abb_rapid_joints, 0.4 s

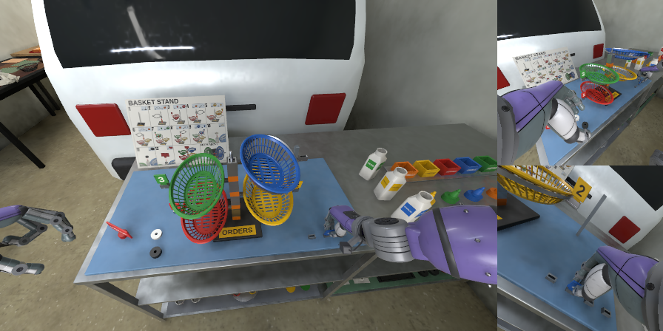R joints 88 74 -120 119 1 -43 97, 394 -297 833, 7 0 -100, 100 0 7, 2, tips 15 36 125, 24 53 126, 6 53 126, -10 40 66. L joints 78 110 -78 121 136 -42 -25, 310 327 1047, -17 -47 -87, -94 34 -1, 40, tips 15 -19 125, 24 -75 126, 6 -75 126, -10 -41 66. Torso joints 490. Base. Head -6 44. Camera 136 -9 1387, 72 -8 -69, -11 -99 0
T_ROB_R: MoveAbsJ [88.3,73.7,-120.0,118.6,0.6,-42.8,97.4], vmax, fine, tool0;
T_ROB_R: g_MoveTo 1.5;
T_ROB_R: Set_thumb [15.0,36.3,124.5];
T_ROB_R: Set_index [23.8,52.7,125.7];
T_ROB_R: Set_middle [6.2,53.0,125.7];
T_ROB_R: Set_ring [-9.9,40.1,66.0];
T_ROB_L: MoveAbsJ [77.6,109.5,-78.4,120.7,135.7,-41.6,-25.2], vmax, fine, tool0;
T_ROB_L: g_MoveTo 40.4;
T_ROB_L: Set_thumb [14.9,-19.3,124.7];
T_ROB_L: Set_index [23.7,-74.7,126.0];
T_ROB_L: Set_middle [5.9,-74.7,125.6];
T_ROB_L: Set_ring [-10.0,-40.6,65.9];
Set_torso [490.3];
Set_base [0.0,0.0,0.0];
Set_head [-6.2,43.6];

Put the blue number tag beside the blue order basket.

T_ROB_R: MoveAbsJ [89.0,74.5,-119.8,119.5,1.8,-43.0,96.2], vmax, fine, tool0;
T_ROB_R: g_MoveTo 0.0;
T_ROB_R: Set_thumb [17.2,57.3,115.7];
T_ROB_R: Set_index [21.5,43.1,121.0];
T_ROB_R: Set_middle [5.5,41.4,119.2];
T_ROB_R: Set_ring [-9.9,40.1,61.4];
T_ROB_L: g_MoveTo 40.7;
T_ROB_L: Set_thumb [15.0,-18.6,124.8];
T_ROB_L: Set_index [23.7,-75.2,125.9];
T_ROB_L: Set_middle [5.9,-74.6,125.6];
T_ROB_L: Set_ring [-10.0,-40.6,66.0];
Set_base [0.2,-0.2,0.0];
Set_head [-6.3,43.5];
